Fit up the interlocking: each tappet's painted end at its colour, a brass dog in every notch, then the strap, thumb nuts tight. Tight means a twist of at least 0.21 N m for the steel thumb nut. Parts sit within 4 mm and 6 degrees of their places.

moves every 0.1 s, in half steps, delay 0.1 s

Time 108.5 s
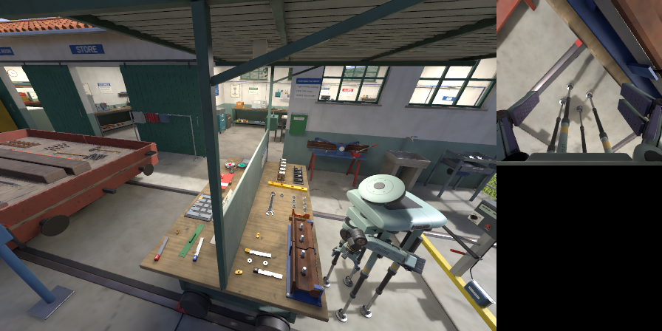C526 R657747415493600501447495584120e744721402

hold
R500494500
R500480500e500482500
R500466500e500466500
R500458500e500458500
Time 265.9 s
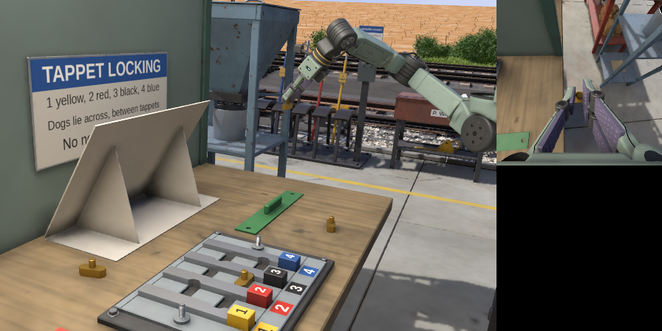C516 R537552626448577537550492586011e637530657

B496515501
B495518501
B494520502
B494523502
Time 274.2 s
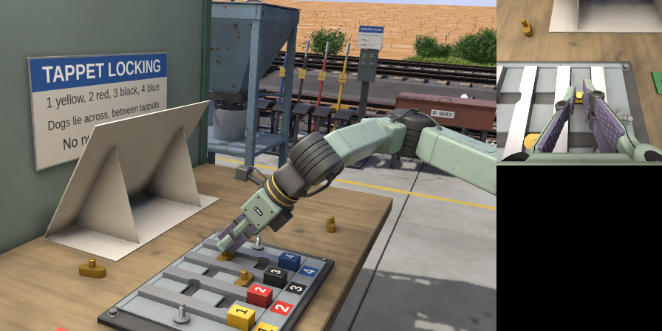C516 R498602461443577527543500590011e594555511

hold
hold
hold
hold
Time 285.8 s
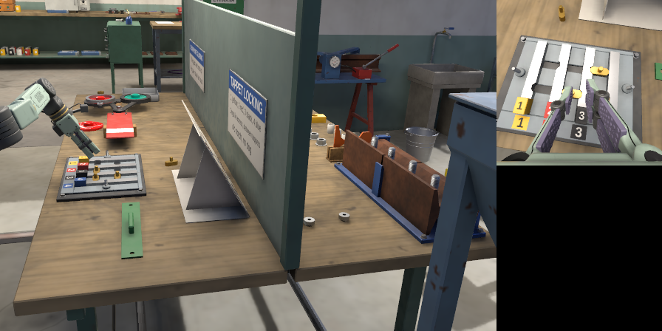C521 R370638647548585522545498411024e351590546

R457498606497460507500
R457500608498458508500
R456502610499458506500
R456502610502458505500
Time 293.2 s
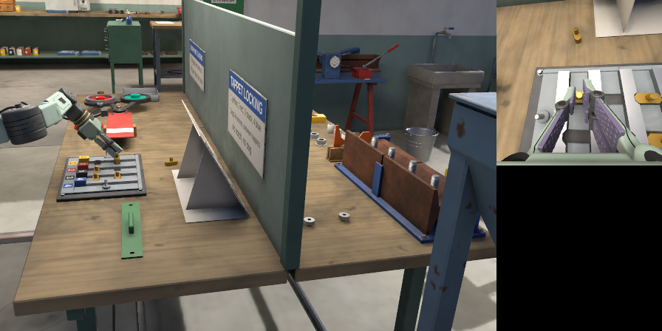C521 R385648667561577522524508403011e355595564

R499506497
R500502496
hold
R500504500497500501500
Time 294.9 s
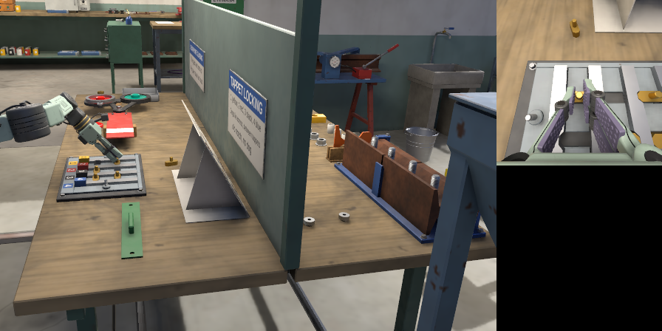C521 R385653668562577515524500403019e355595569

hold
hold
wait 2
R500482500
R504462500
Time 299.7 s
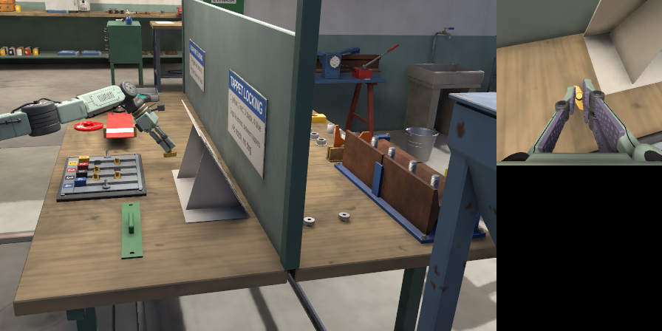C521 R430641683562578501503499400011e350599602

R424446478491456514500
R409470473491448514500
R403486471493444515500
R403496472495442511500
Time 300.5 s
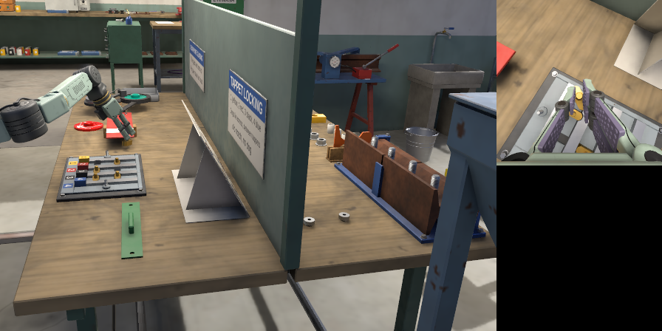C521 R390633671537586537575496433011e355594560

R404508473506444496500
R412516475508448497500
R428528480508458497500
R452538489505472498500
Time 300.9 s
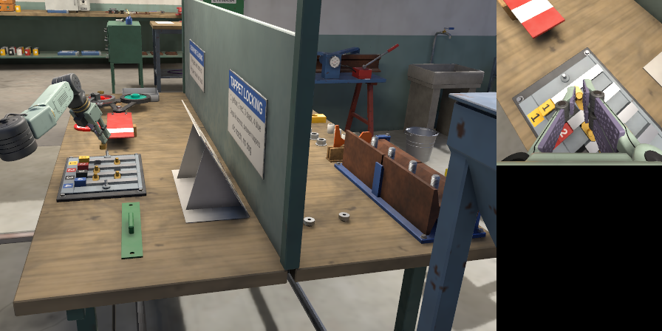C521 R371637666523582552594496465011e353602545

R476544495503484499500
R490544498
R498536499
R500520500
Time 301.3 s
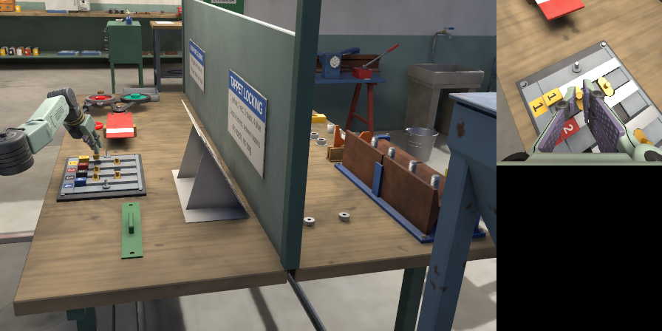C521 R368646665520581555596496471011e353608542

hold
hold
R500500500
R500504500
R500508500499498497500
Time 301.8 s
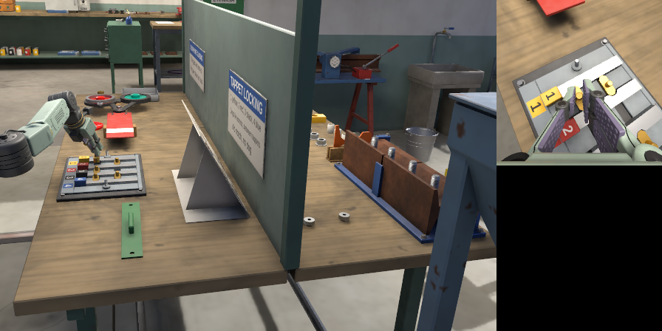C521 R368647665520581555596496471011e353608542

R500508500
R500508500500500500500
R499504502
R500502504
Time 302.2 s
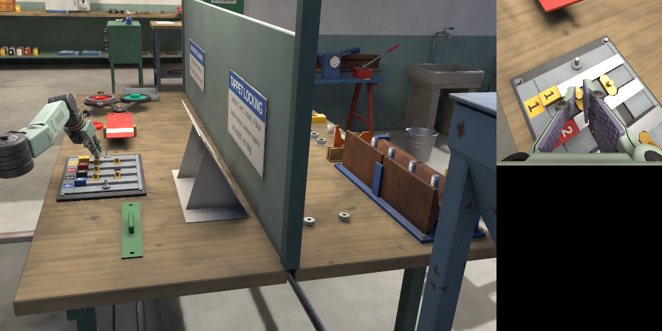C521 R368649665520581554596495472011e354609542

R499502502
R500504500502500501500
R501506498506500501500
R500508496508500502500
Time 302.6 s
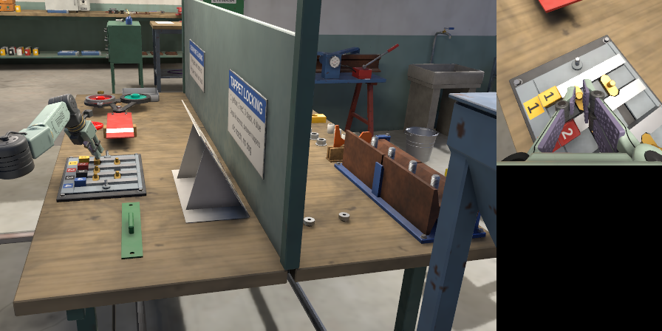C521 R368650666520580556596496472011e353610541

R501508494510500502500
R503508495510500502500
R502510496e497524488
R501510498
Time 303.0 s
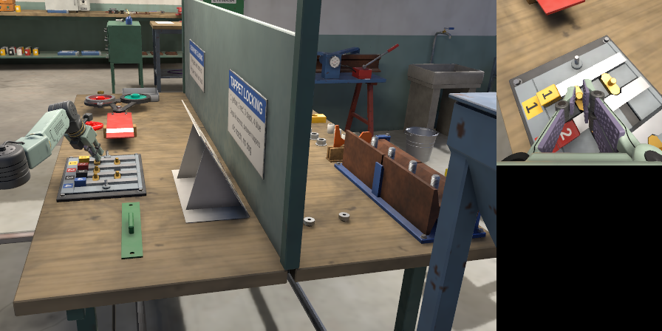C521 R369652665518577561596499472011e352616538

R500506500
hold
hold
hold
R500502500500500500510
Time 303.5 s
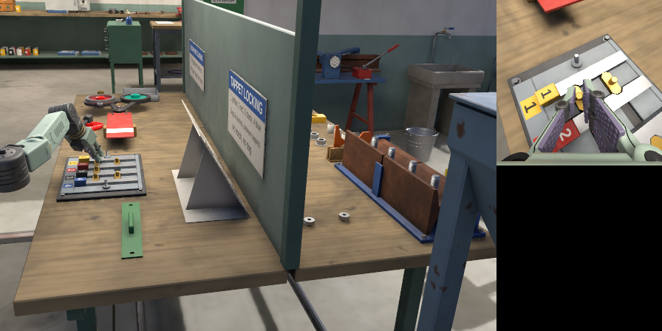C521 R369652665519577561596499472011e352616538

hold
hold
hold
hold
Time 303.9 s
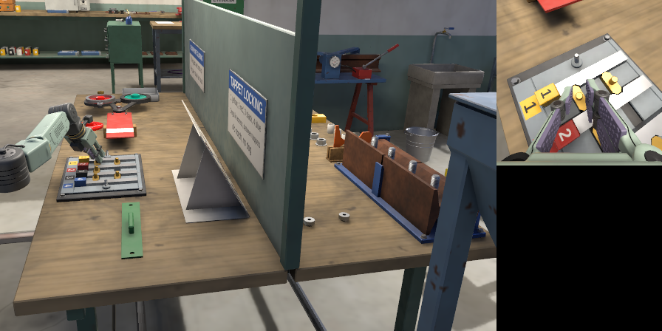C521 R369653665519577561596499472022e352617538

hold
R500480500
R502458496
R508442477499506502500
R518442451497514503500
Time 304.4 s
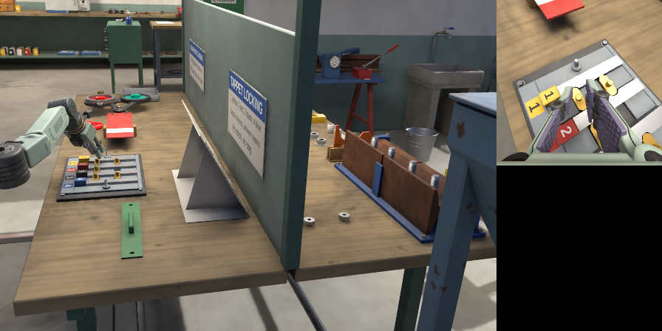C521 R369645663519577560595500470022e352612537

R528456425494520504500
R535474406493524506540
R539488397495528506540
R541496393494530504540
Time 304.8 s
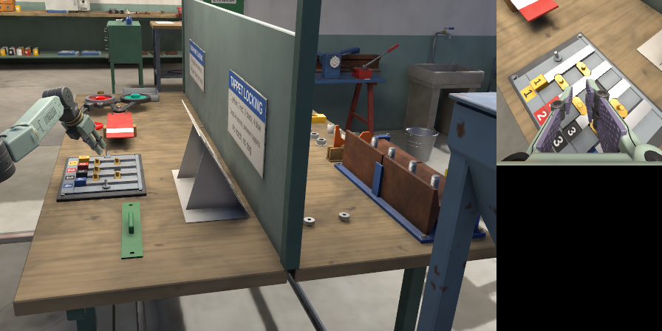C521 R377638643527581553588501453025e345607524

R542498391494530504540
R542500390495530502540
R543500388497530503540
R543500388497530501540
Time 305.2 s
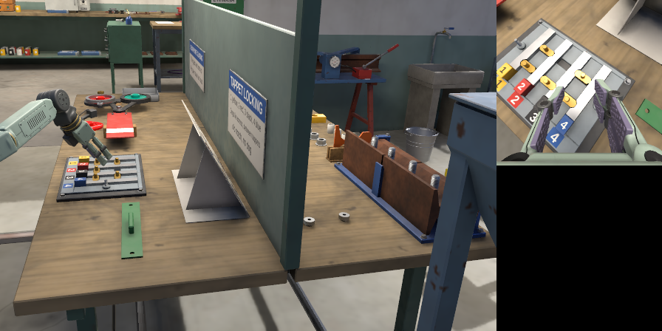C521 R386638619536583543576501434059e335606509

R543502388497532501540
R543502388498532499540
R542500390498532499536
R543500388499532497500
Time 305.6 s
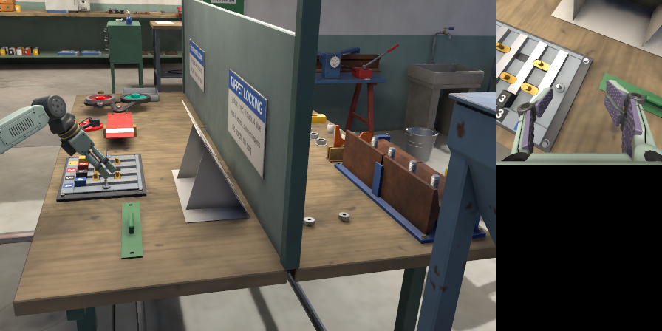C521 R395638594545583533558501418094e323606498

R541500393500530496500
R541502393500530496500
R537504400500528496500
R535508406502526496500e464516477
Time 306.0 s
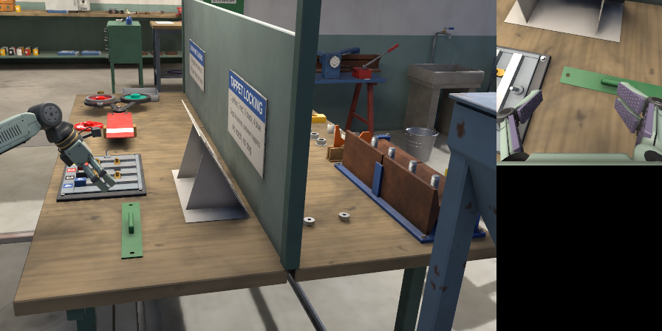C521 R404638571554581522538499408112e313608491

R532512416503522495500e471522482
R528518429503520495500
R519524449502514496500
R510526469499508497500
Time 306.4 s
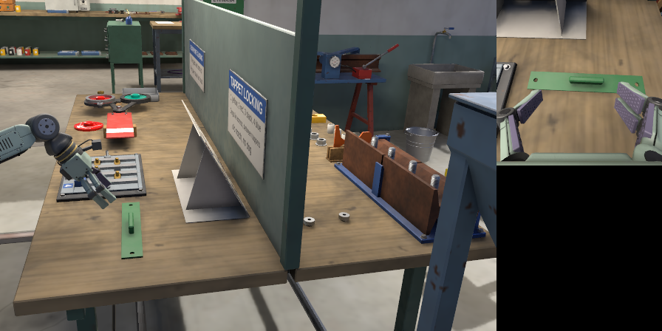C521 R410642556559579516525501403112e307612487

R504516486499504497500
R502506496
hold
hold
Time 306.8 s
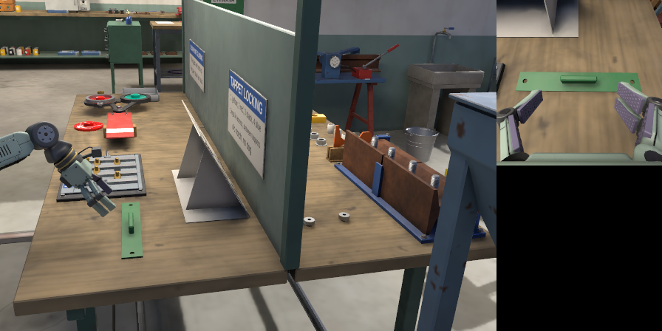C521 R410644554560579514523500403112e306614487

R515508505500500500494
R533518509
R542526513499502502500
R545528512
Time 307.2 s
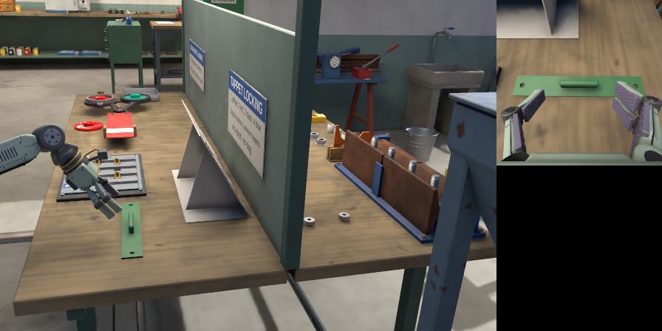C521 R416648556560579514523500403106e311615490

R539528511
R532530508
R518530504
R506528501
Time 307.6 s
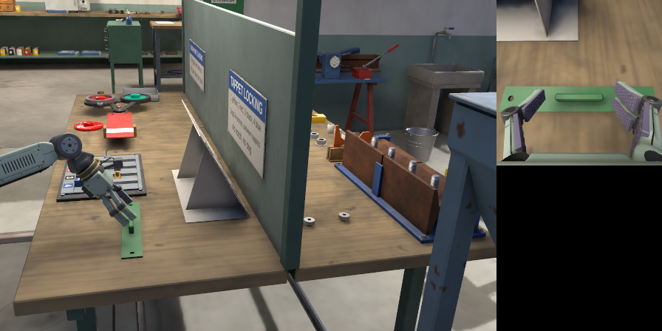C521 R423654557559579514522500403106e317618493

R502526501
R500524500
R500516500
hold
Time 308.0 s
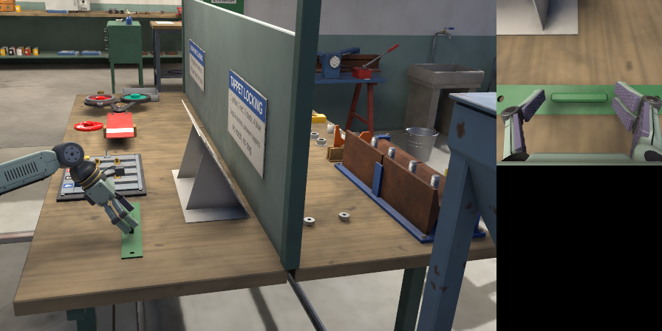C521 R423659558560579514522500403106e317620493

hold
R498498499500500500460
R498500499500500500460
R500500500500500500460
R500500500500500500460
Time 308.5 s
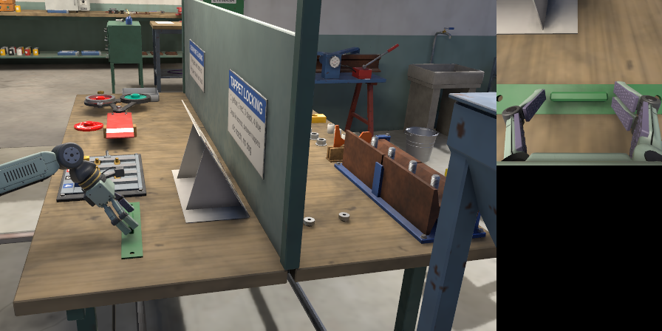C521 R423659557560579514522500403099e316621493

R500500500500500500460
R500500500500500500490
R500500500500500500490
R500500500500500500490
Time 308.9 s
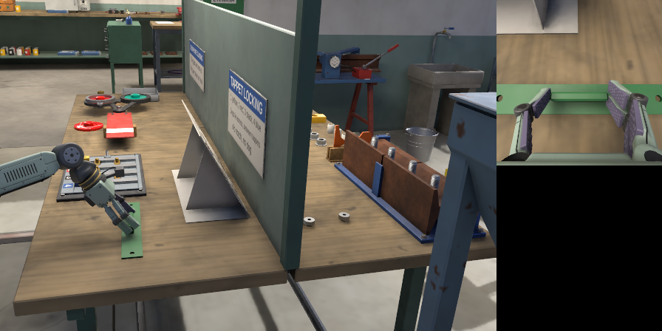C521 R423659558560579514522500403090e316621493

hold
hold
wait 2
R500478500
R500454500
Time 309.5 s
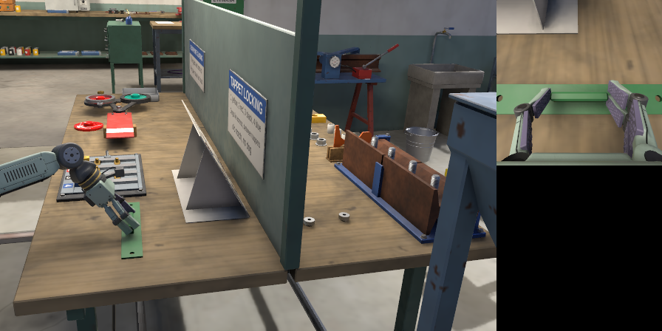C521 R423659557559579514522500403090e316620493

R499420506
R490400517
R476406546
R465430576501498498500
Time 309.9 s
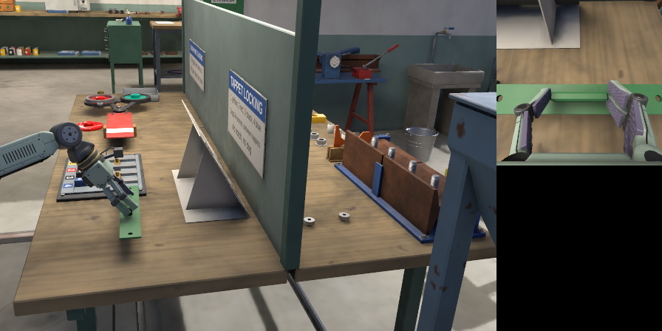C521 R421641562559579513522500402090e319610494

R457462597503498497500
R451480610
R449492611
R447494614
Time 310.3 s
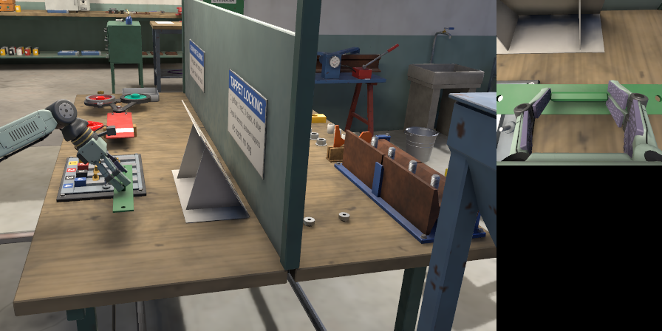C521 R411637585560578515522501403090e326605501

R449496609503498499500
R448494612503496499500
R448494612
R449496609
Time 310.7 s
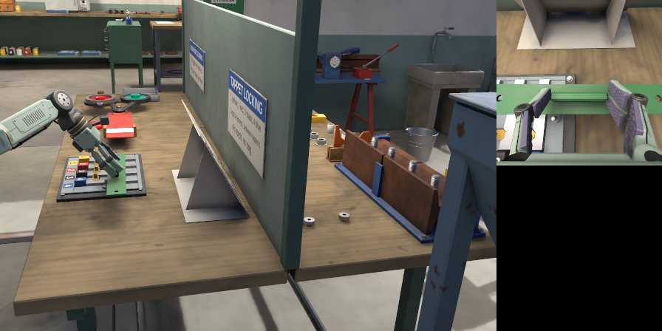C521 R400637609560578516523502403090e337600513

R448496612
R446498612500498500500
R448498606
R455502598500498500500
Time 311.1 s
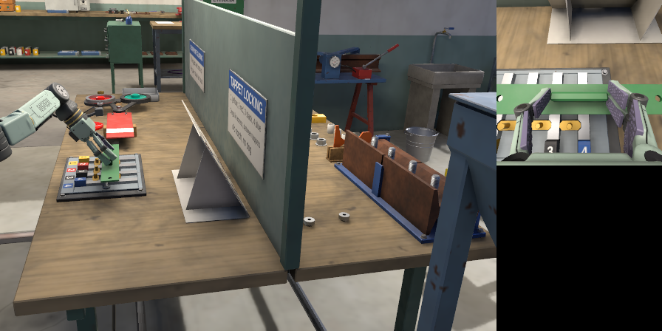C521 R389637633560578516523501403090e348596534

R460512585
R466522568498498499500
R478530543
R488528521
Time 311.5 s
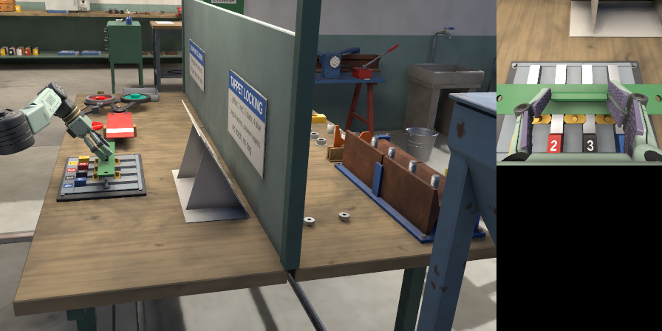C521 R382643649560578515524500403090e353596549

R496516505
R497502501
hold
hold
hold
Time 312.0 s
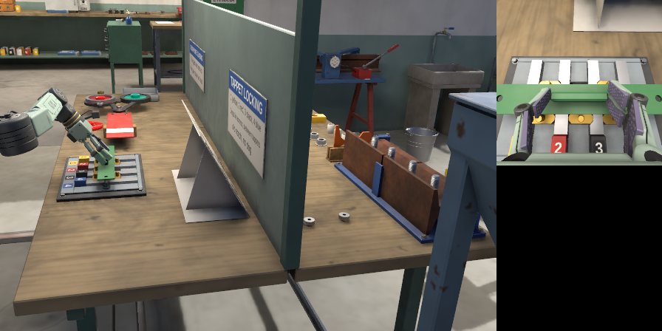C521 R382645650560579515525500403090e354597550

hold
R498496499
R497498501500502500500
R497498501
R497498501
R498500499
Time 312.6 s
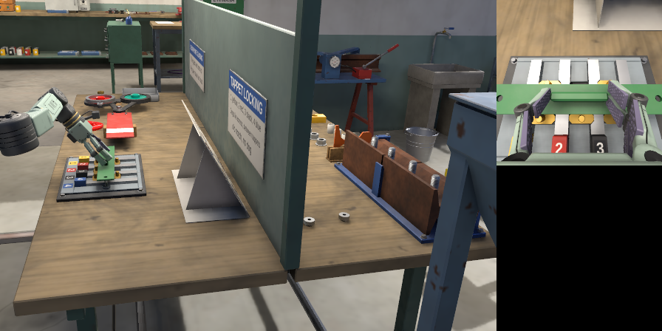C521 R382646650560579515524500403090e354597551

R498504499
R498504499
R498504499
R498506499
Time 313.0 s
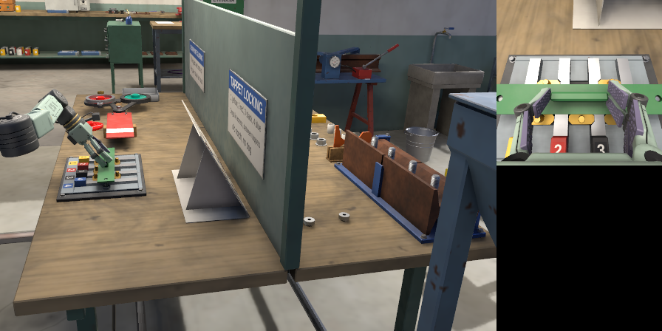C521 R382648650560579515524500403090e354598551

R498506499
R498506499
R498506499
R498504499
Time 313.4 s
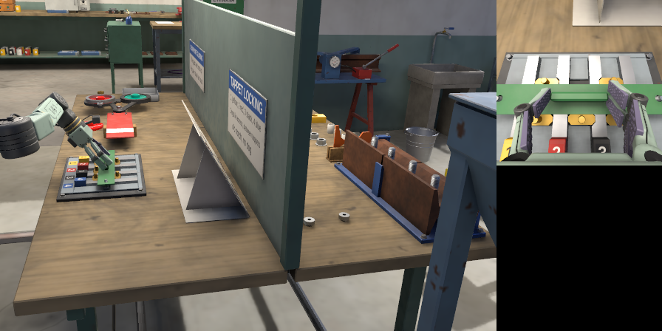C521 R382651650560579515524500403090e355600551

R497502501
R498502499
R498500499
R498498499
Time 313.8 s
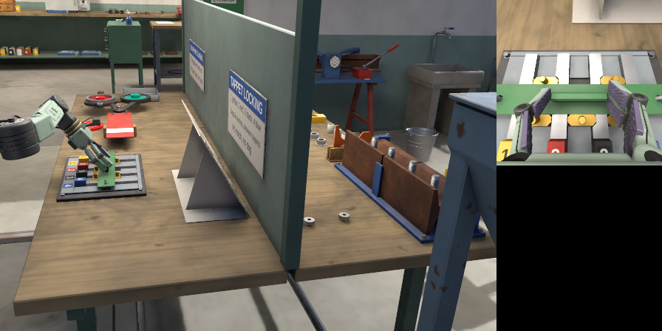C521 R382652650560579514524500403090e355600551

hold
hold
R500500500500500500510
R500500500500500500509
hold
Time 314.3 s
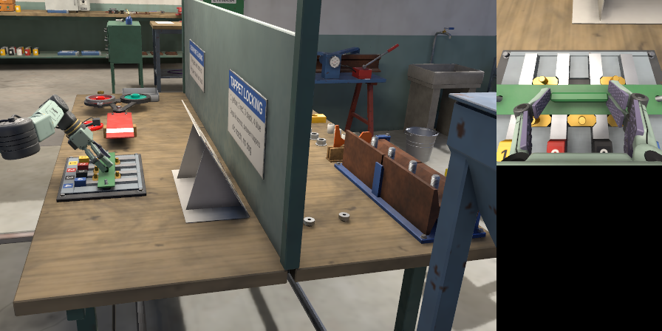C521 R382652650560579514524500403095e355600551

hold
hold
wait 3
R498502499
hold
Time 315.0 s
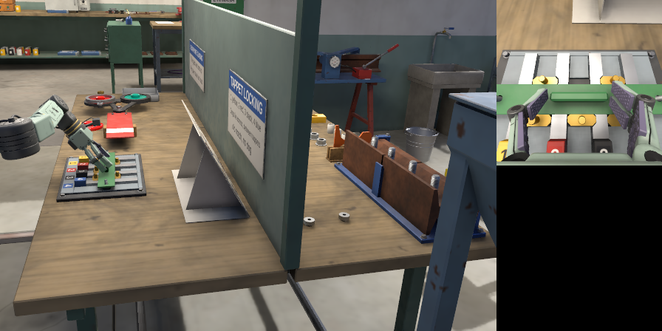C521 R382652650560579514524500403099e355600551

hold
hold
R500480500
R503458499500498500500
R510434492493490501500
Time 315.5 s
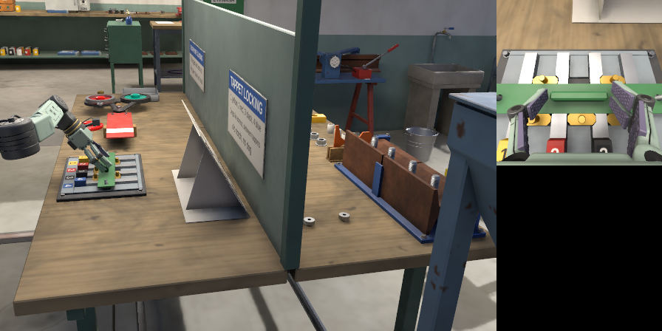C521 R382650650560579514524500403099e354598551

R522424481484480506500
R538426471474468508500
R548436463466456511467
R552446460465450513500
